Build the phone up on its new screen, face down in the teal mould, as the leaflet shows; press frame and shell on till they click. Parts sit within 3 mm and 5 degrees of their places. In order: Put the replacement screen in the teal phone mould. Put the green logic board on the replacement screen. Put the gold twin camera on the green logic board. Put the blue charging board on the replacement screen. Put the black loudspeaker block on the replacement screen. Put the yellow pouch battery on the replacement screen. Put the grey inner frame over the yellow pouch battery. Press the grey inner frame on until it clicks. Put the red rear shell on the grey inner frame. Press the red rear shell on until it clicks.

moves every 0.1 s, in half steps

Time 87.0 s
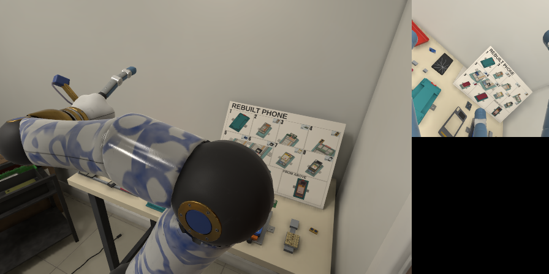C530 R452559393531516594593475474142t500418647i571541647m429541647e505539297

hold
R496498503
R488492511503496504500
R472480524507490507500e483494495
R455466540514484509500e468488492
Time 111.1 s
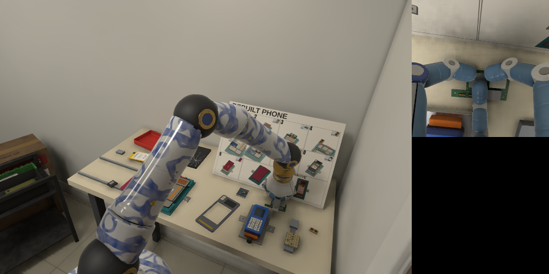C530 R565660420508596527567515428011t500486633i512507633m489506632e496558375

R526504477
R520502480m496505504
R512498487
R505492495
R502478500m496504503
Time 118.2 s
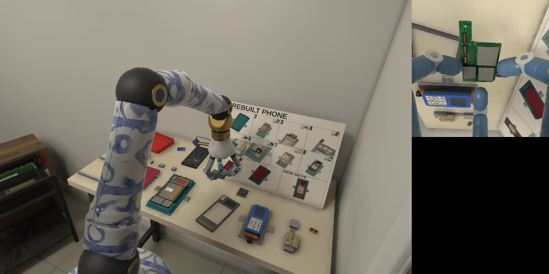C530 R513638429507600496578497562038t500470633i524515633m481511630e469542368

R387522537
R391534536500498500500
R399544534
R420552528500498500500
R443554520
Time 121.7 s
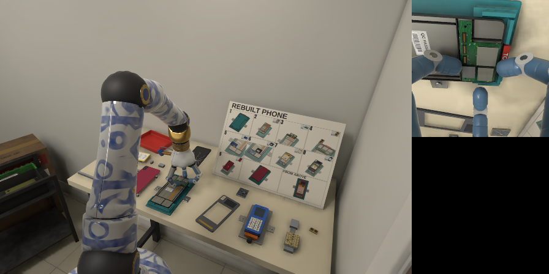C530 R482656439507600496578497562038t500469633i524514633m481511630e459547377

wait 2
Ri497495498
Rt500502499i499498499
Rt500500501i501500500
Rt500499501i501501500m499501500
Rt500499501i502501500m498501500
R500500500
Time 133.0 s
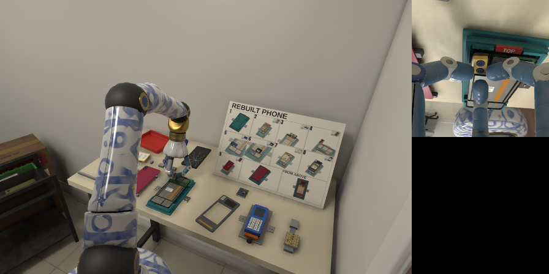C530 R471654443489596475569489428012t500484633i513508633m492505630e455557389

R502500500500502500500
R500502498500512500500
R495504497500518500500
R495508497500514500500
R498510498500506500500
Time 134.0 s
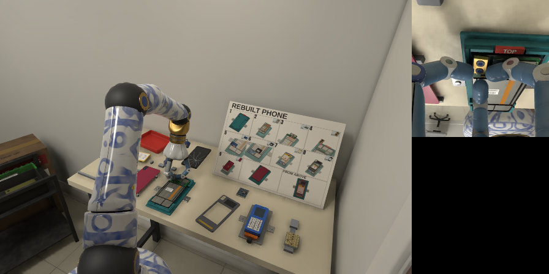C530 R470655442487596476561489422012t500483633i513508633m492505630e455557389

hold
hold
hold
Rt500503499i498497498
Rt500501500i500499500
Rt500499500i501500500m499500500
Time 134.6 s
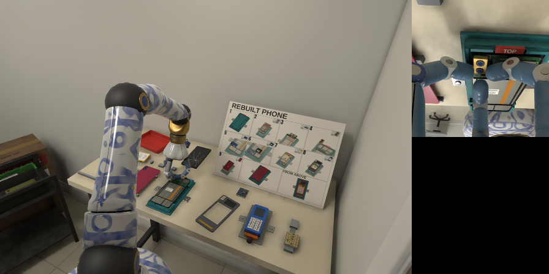C530 R470655442487596476561489422012t500483633i513508633m492505630e455557389

Rt500498500i502501500m498501500
Rt500497500m497502500
Rt500497500i503502500m497502500
hold
hold
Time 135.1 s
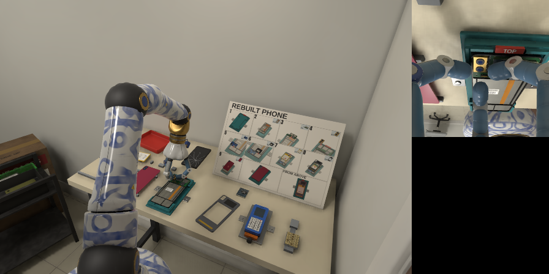C530 R470655442487596476561489422018t500480633i515509633m489507630e455557389

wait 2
R500498500
R500494500i501501500
R500490500i501500500m498501501
R500486500t500501500m497502502
R500486500m496502502
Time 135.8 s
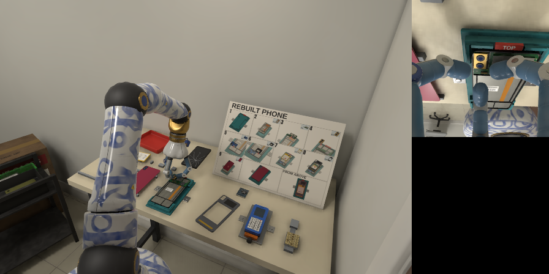C530 R470654442487596476561489422021t500480633i517510633m487508630e455556388

R500490500
Ri499500500m498501501
hold
hold
R502484500502500500500t500496500i504502500m496502501
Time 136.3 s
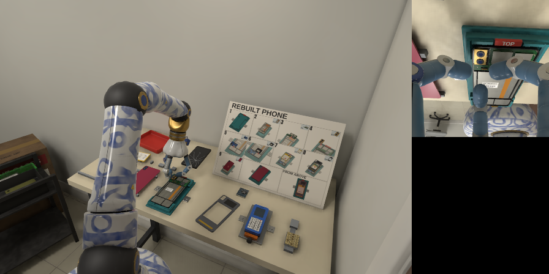C530 R470652442487596476561489422022t500481633i516510633m484509632e455556388

R504468501506498499500t500491500i508504500m492505501
R512454500524486499500
R521450502542470498500m495503500
R531450502553456491500
R538458505558448486500
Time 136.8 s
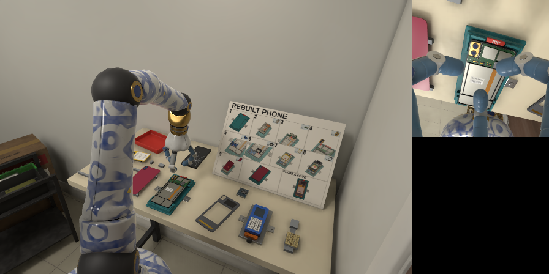C530 R475641444493600505578509438040t500472633i524514633m476514633e456544374

R542466508559442478500
R547472509557440468500
R549478511549436460500
R553482512540436453500
R556486515528434446500
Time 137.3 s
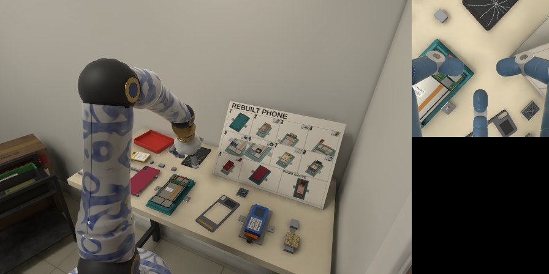C530 R489634448508588548600495493040t500472633i524514633m476514633e460535355

R558490517519432439500
R563492518504432440500
R567496519491432443500
R572498522479432445500
R574500524472436451500
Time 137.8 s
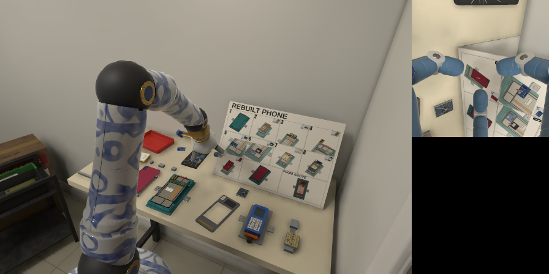C530 R506632454519583553570451552040t500472633i524514633m476514633e466536356

R570504523472448461500
R559506519476460472500
R544508514485478485500
R530508508495492493500
R515504505500500498500
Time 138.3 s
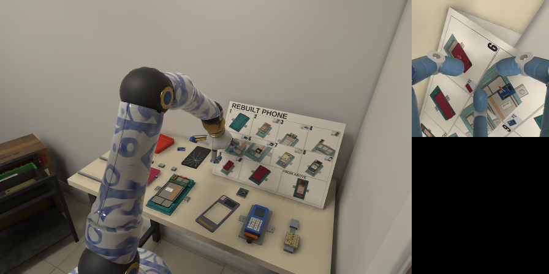C530 R519634457522587545546450574040t500472633i524514633m476514633e473541364

hold
R500500500
hold
B500501500
B502507500
B506518500
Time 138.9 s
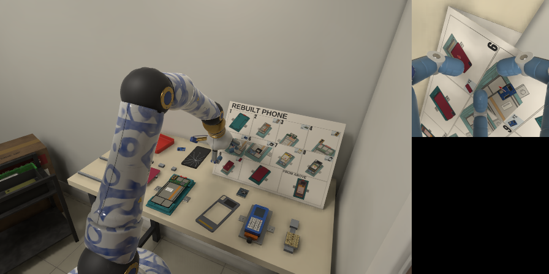C530 R518635458522586545547450573040t500472633i524514633m476514633e473541365

B510530500
B514542500
B517551501
B519558501
B520560501
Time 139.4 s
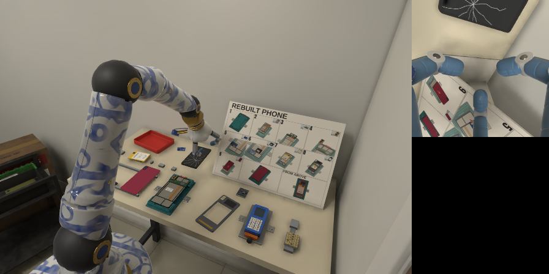C530 R498635472522586545546450573040t500472633i524514633m476514633e453541379

B520561500
B519559500
B518554500
B515544501
B511534500
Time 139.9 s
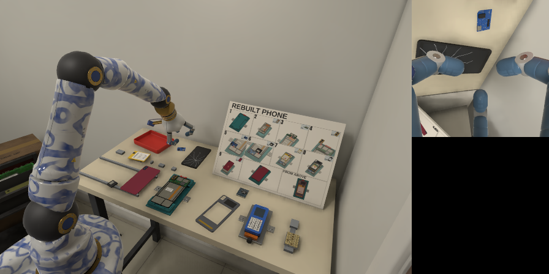C530 R473635489522586545546450573040t500472633i524514633m476514633e428541396

B507521500
hold
hold
hold
hold
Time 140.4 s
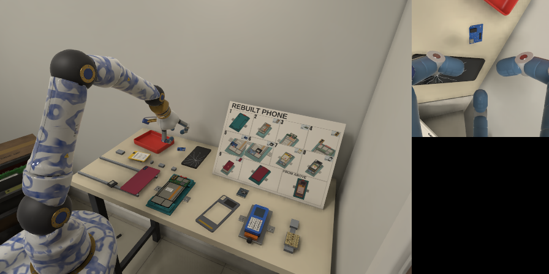C530 R469635492522586545546450573040t500472633i524514633m476514633e424541399

hold
hold
R505508507
R512520518498500500500
R520536531489500504500
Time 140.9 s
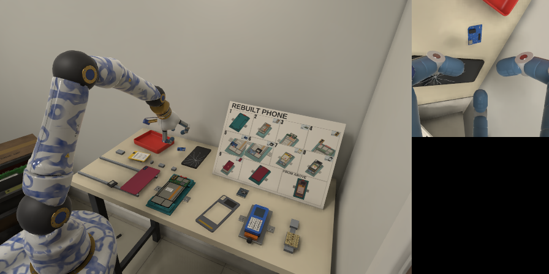C530 R470636493522587545546450573040t500472633i524514633m476514633e425543401

R524548538477500507500
R526552540462502512500
R522552537450502516500
R518546527450502516500
R512542518460502514500
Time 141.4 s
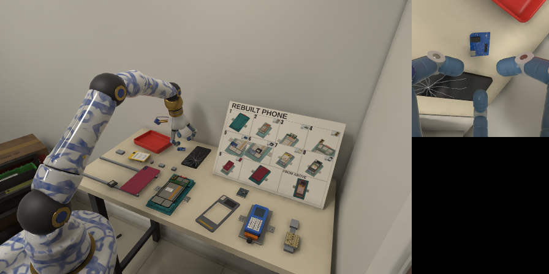C530 R475649501511599512551484585040t500472633i524514633m476514633e434564423

R506532509475502509500
R503522504489502504500
R500510500496500501500
R500504500
hold
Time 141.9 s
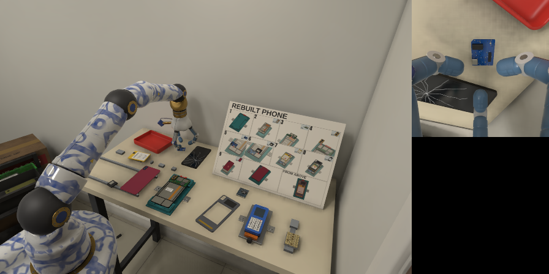C530 R476655502507600500552496585040t500472633i524514633m476514633e437576430

hold
hold
hold
R500498500
R500498502
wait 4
R504504501
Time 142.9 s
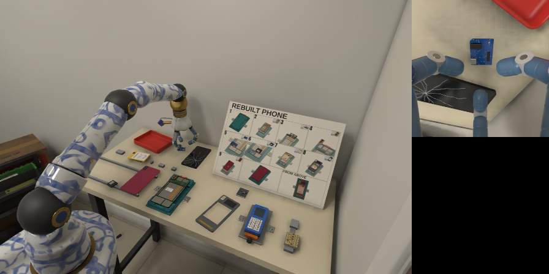C530 R476654502507600500552496585040t500472633i524514633m476514633e437576430

R506508501
R506510501498498500500
R502510500
R502510500500500500500
R500512500
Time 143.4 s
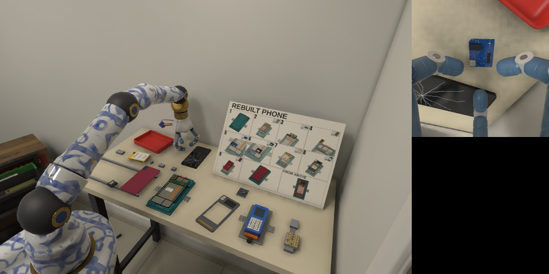C530 R477657503507600500551497586040t500472633i524514633m476514633e438578431

R500512500
R500512500
R500512500
R500512500
R500510500
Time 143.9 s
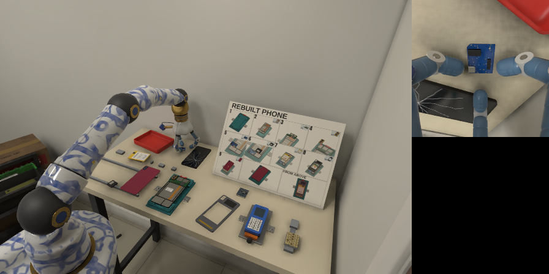C530 R477660503507600500551497586040t500472633i524514633m476514633e438580432

R500510500
R500510500
R500500500
hold
hold
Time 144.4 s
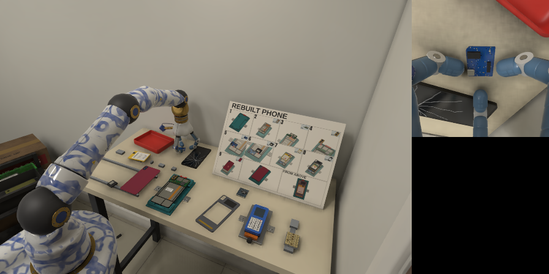C530 R477661503507600500551497586040t500472633i524514632m476514633e438580432

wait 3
Rt500502500m501499500
Rt500506500i496498500m505497500
R500504500
Rt500504500i496498500m505497500
R500506498t500499500i499499500m501499499
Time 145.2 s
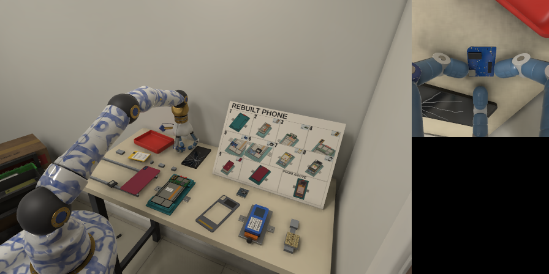C530 R477661503507600500551497586031t500477633i522513632m480511633e438580432

Rt500501498i496497498m503498497
R500504500m503498497
Rt500503499i496497498m504498498
hold
Ri497496499
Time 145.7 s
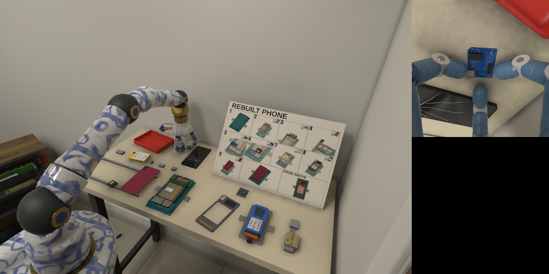C530 R477662503507600500551497586027t500476632i520513632m485509630e438580432

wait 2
R500490498
R499474494
R498450480
R494432460500504500500
R491428434500506500500
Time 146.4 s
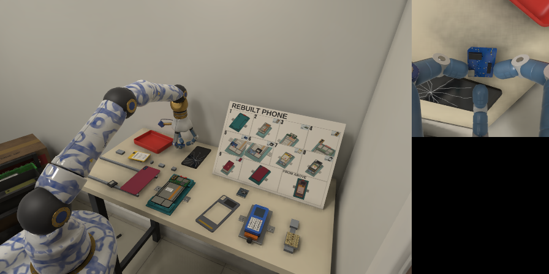C530 R476653499507600500552496585027t500477632i520513632m485509630e436572428

R487434413500510500500
R484448399500512500500
R483460393498512500500
R482470387498514500500i497495497
R482478387498516500500
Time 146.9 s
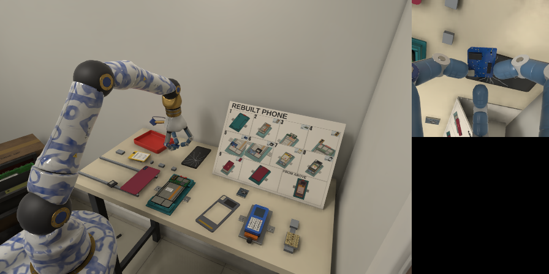C530 R473640473508600500560495580027t500476633i520513632m485509630e429548408

R482486387498516500500
R483492385498514500500
R483500385498516500500
R483506385496516501500
R484512387496514501500
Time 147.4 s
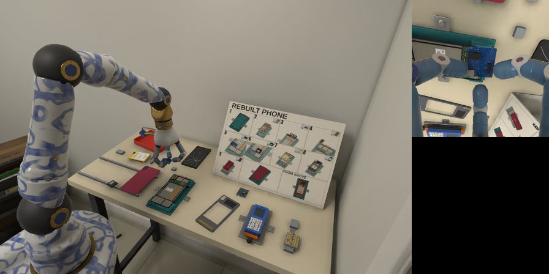C530 R468639444508600499571495570027t500476633i520513632m485509630e421536388

R482518389498512500500
R483528391498512500500i498494498
R484538397496512501500
R488544419496508501500
R491546443
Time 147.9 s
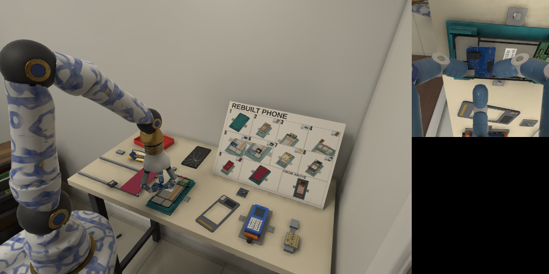C530 R464647418508600497577495563028t500476633i521512632m485509630e416532375

R494538469498502500500
R497528486
R499514496
hold
hold
R500500502
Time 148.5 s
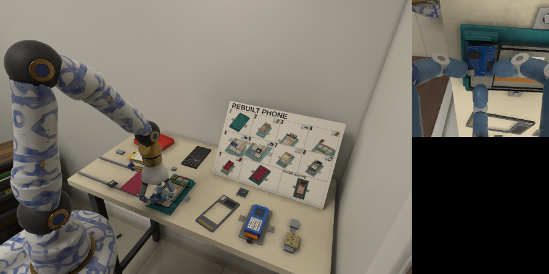C530 R463653413508600497578496563028t500476633i521512632m485509630e417532376

R502504502500504500500
R506508501500510500500
R508510500500512500500
R507510503500510500500
R502510502
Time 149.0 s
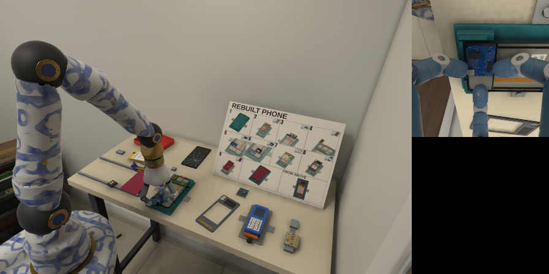C530 R465655414508600496582496557028t500476633i521512632m485509630e419533379

R500510500
R500510500
R500500500
hold
hold
